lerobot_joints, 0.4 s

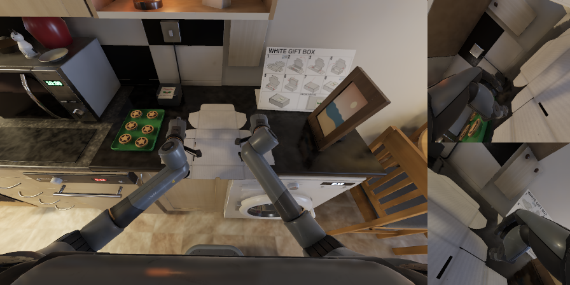R joints 7 14 -26 100 -28 -54 43, 628 -180 49, 41 -16 -90, 91 -4 42, 33, tips 17 21 124, 26 70 125, 6 71 124, -13 40 67. L joints 8 29 -40 105 -39 -55 66, 600 155 55, 54 18 -82, -84 1 -54, 34, tips 17 -21 124, 26 -72 125, 6 -73 124, -13 -40 67. Torso joints 756. Base. Head 1 52. Camera 127 1 590, 61 1 -79, 1 -100 0
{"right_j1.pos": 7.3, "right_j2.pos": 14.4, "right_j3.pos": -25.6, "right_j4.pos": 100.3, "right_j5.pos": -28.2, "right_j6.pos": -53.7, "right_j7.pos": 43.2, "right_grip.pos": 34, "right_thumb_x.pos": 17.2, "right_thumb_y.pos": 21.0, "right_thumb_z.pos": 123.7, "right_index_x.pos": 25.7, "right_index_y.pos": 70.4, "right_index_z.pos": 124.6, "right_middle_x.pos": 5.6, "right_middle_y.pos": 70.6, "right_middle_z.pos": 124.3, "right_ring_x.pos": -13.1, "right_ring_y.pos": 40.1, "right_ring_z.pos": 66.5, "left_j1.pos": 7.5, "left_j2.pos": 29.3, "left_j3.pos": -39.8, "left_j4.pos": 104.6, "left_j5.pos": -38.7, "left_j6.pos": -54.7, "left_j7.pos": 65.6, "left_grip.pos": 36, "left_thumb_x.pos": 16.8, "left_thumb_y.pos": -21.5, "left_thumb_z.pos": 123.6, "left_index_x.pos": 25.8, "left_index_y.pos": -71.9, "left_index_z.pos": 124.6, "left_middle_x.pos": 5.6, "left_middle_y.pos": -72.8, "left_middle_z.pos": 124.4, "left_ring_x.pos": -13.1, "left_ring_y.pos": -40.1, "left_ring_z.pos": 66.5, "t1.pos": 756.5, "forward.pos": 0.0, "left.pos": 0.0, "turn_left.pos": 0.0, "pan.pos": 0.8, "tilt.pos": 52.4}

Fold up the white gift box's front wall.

{"right_j1.pos": 14.0, "right_j2.pos": 11.8, "right_j3.pos": -21.0, "right_j4.pos": 101.0, "right_j5.pos": -7.2, "right_j6.pos": -67.2, "right_j7.pos": 36.3, "right_grip.pos": 19, "right_thumb_x.pos": 17.3, "right_thumb_y.pos": 28.9, "right_thumb_z.pos": 123.8, "right_index_x.pos": 25.3, "right_index_y.pos": 61.9, "right_index_z.pos": 124.6, "right_middle_x.pos": 5.6, "right_middle_y.pos": 62.8, "right_middle_z.pos": 124.3, "right_ring_x.pos": -13.1, "right_ring_y.pos": 40.1, "right_ring_z.pos": 66.3, "left_j1.pos": -5.6, "left_j2.pos": 30.2, "left_j3.pos": -46.4, "left_j4.pos": 112.8, "left_j5.pos": -62.3, "left_j6.pos": -53.6, "left_j7.pos": 80.6, "left_grip.pos": 35, "left_thumb_x.pos": 16.4, "left_thumb_y.pos": -21.5, "left_thumb_z.pos": 123.2, "left_index_x.pos": 25.4, "left_index_y.pos": -71.9, "left_index_z.pos": 124.9, "left_middle_x.pos": 5.6, "left_middle_y.pos": -71.8, "left_middle_z.pos": 124.4, "left_ring_x.pos": -13.1, "left_ring_y.pos": -40.1, "left_ring_z.pos": 67.5, "t1.pos": 756.4, "forward.pos": 0.1, "left.pos": 0.0, "turn_left.pos": 0.0, "pan.pos": 0.8, "tilt.pos": 52.3}
